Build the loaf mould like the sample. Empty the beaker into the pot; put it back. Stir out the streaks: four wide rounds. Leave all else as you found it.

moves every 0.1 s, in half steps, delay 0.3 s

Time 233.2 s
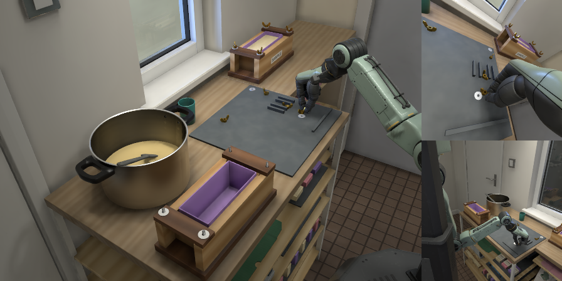C537 R569669519500600500457500590000t520547649i522566651m508552589r486549580e627646426

Rm500500496r500500497
R500500500m500500496r500501497
hold
Ri501488496m500500496r500501497
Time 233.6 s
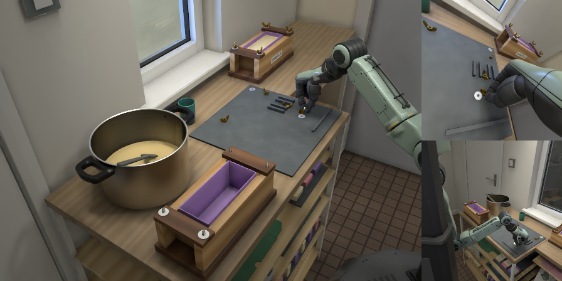C537 R569670519500600500457500590000t520548648i523565650m508552585r486549575e627646426

R500498500
R500488498m500501497r500501497
R495474493
R481462475502498500500
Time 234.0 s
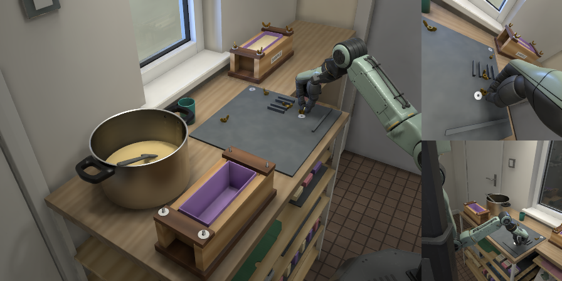C537 R569670519500600500457500590000t520548648i522565650m508552580r486550571e627646426

R466452458502496500500t502509497m500501499r500501498
R455446443500494500500
R450442436500494500500
R449442432500492500500
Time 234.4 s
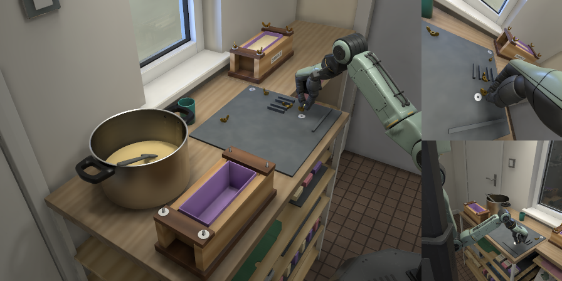C537 R567665517500600501456499590000t519548648i522565650m508553577r486551569e626646426

R446442431500492502500
R446442431500492502500
R447442433498492500500
R446446431498492500500
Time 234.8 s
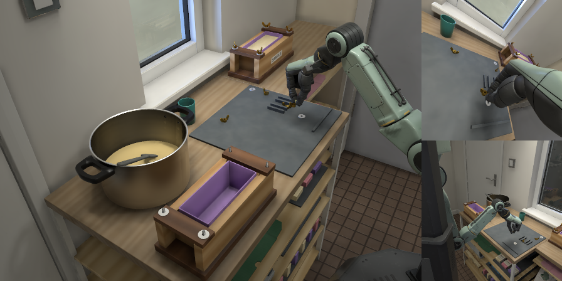C537 R558654505500600502453498588000t520548648i522565650m508554576r486551567e623645426

R444452427500492500500
R441462423500492500500
R439472422498492502500
R436484420498492502500
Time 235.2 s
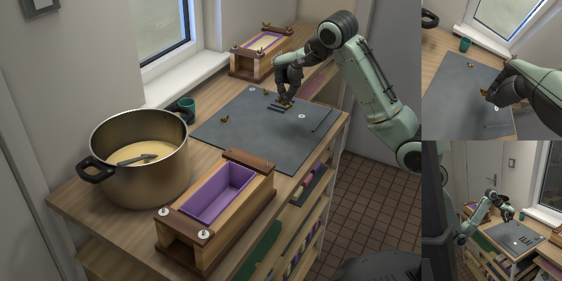C537 R546641490499600503448497585000t520548648i522565650m508554576r486551567e615644428

R438494418500492500500
R436498418500492500500
R436500418500494502500
R438500418500494502500
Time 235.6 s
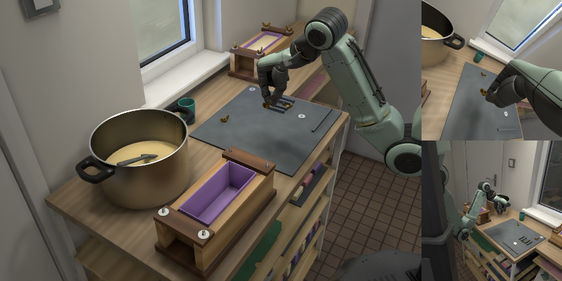C537 R532633471498600503442496582000t520548648i522565650m508554576r486551567e606642426

R438500418498492502500
R438500418498492502500
R436500418500492502500
R436500420500492502500
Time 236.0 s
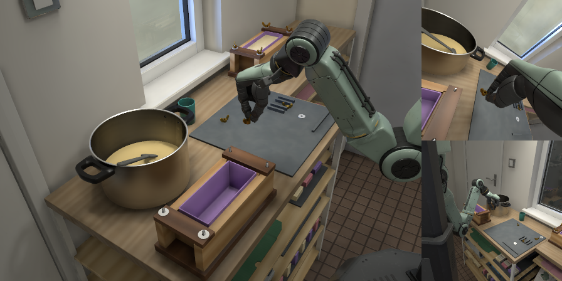C537 R519633455498600504439495579000t520548648i522565650m508554576r486551567e599640420

R438502418500492502500
R438500418500492502500
R438500420498492502500
R438500420498494502500
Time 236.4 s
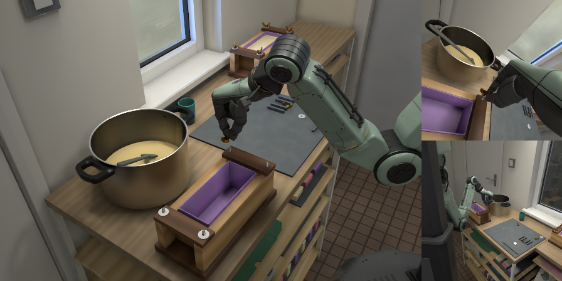C537 R503633435497600505434494575000t520548648i522565650m508554576r486551567e591637413

R438500418500494502500t502510497i502490497
R438500418500492502500
R438500420500492502500
R444500427500492502500
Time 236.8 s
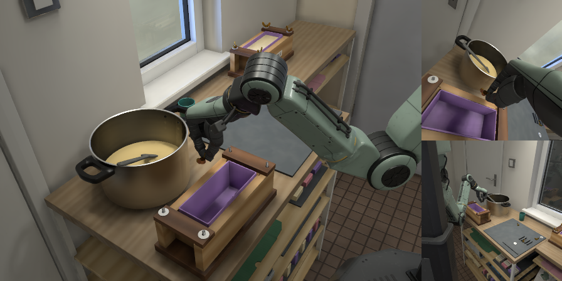C537 R489634417496600505430494571000t520548648i522565650m508554576r486551567e582632406

R452502438498494502500
R466508460499496504500
R481514477
R492520491
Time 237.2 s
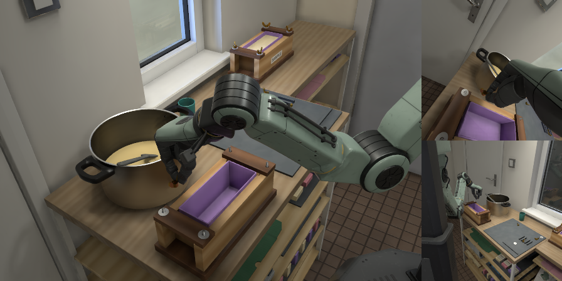C537 R476634400496600506426493567000t520548648i522566651m508554576r486551567e573625398

R498518498
R500512502
hold
R500500500
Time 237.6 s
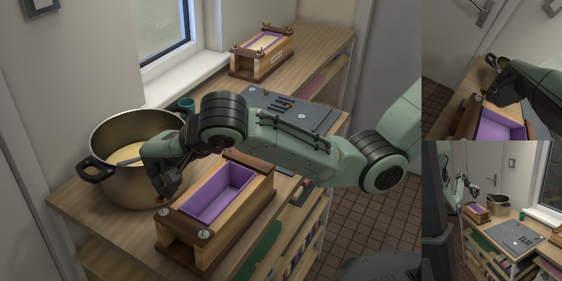C537 R470636393494600506425492566000t520549648i523566651m508554576r486551567e572623395

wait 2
R502500500
R504502499502504502500
R504502497505508503500
R506504497505510505500
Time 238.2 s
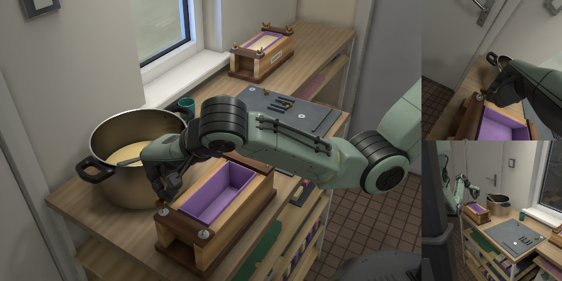C537 R470638393494600505425492566000t520548648i523566651m508554576r486551567e572624395

R504502497503508504500
R502504500502506502500
R502506500
R502510500
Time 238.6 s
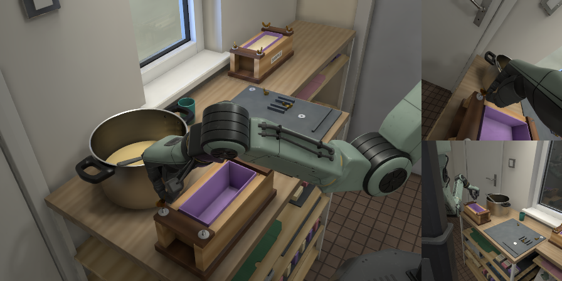C537 R471639393492599508429488569000t520549648i523566651m508554576r486551567e573624394

R500510500
R498508500
R500506500
R502506500
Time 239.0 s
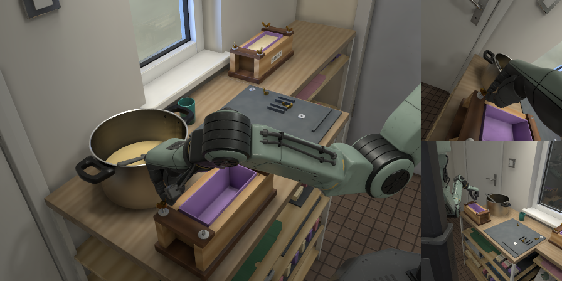C537 R472640393491599510431487571000t520548648i523566651m508554576r486551567e574625393

R502506498
R500506498
hold
hold
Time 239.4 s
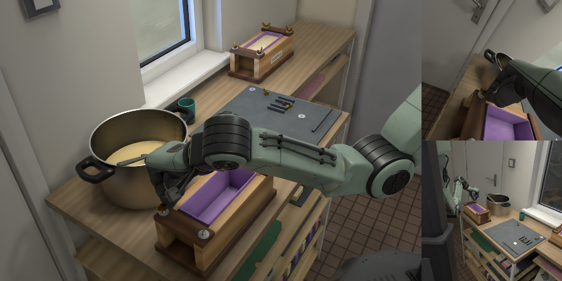C537 R471642393491599509431487571000t520549648i523566651m508554576r486551567e575625394

hold
R500502500t503509497i501489496
R498504500t502507497i501492497
R498504500t501502499i501497499
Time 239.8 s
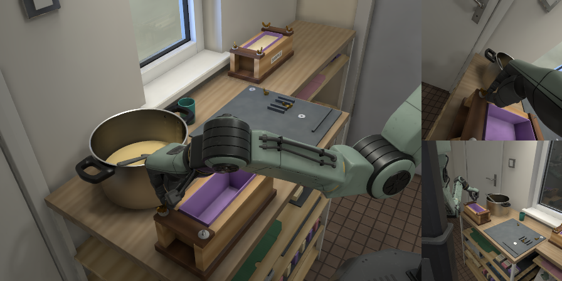C537 R471642393491599510431487571000t520549648i522566651m508554576r486551567e575625394

Rt499500500i501501500
Ri500501500
Rt500499500i500501500
Ri499501500
R500500500t501497500i500503500
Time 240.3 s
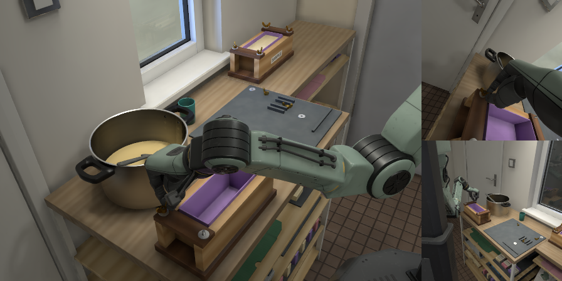C537 R471643393491599509431487571000t520547648i523567651m508554576r486551567e575625394

Rt500493500i499507500m500499503r500499504
Rt500492500m500497505r500498506
Rt500495500m500499509r500499506
Rt500498500m500500507r500499507
Ri499500499m500500505r500499506
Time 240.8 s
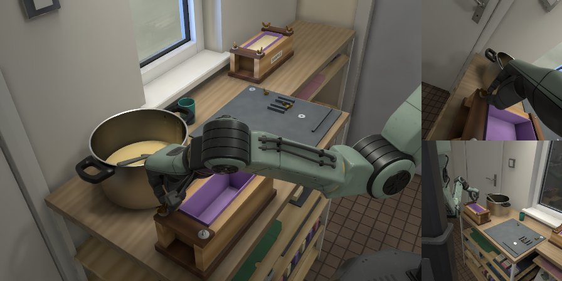C537 R471643392491599509431487571001t520542648i522571651m508553578r486551569e575625394

Rm500499504r500499506
Rm500500503
R500498500m500500503
R500488500m500501502
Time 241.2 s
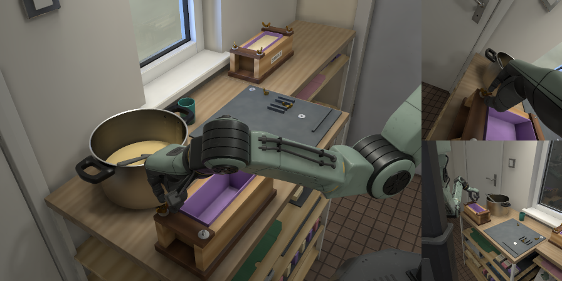C537 R471643392491599509431487571005t520539648i521574650m508552586r487549577e575625394

R500478500
R500476500
R500478500
R500484500
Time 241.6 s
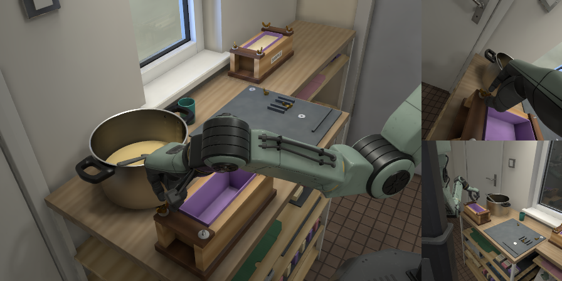C537 R471641392491599509431487571005t520539648i521574650m508552589r486549580e574625394

hold
hold
hold
Rt500498501i500503501
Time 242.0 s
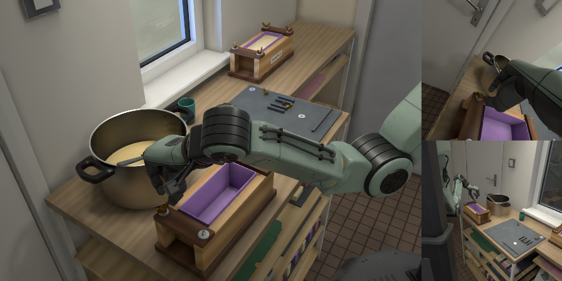C537 R471637392491599509431487571005t520539648i521574650m508552590r486549580e573624393

Rt499488503i498515503
Rt499471503i498531503
Rt500461500i499538499
Rt501461496i500536495
Rt501474496
hold
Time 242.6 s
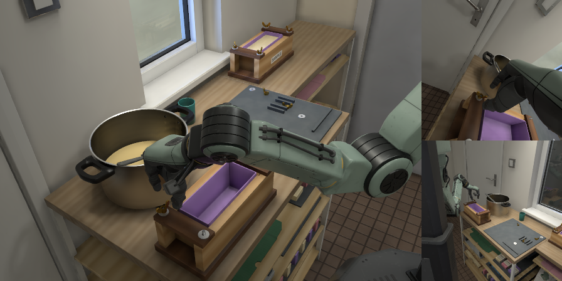C537 R471638392491599509431487571035t519520652i519596654m508552590r486549580e573624393

hold
hold
hold
hold
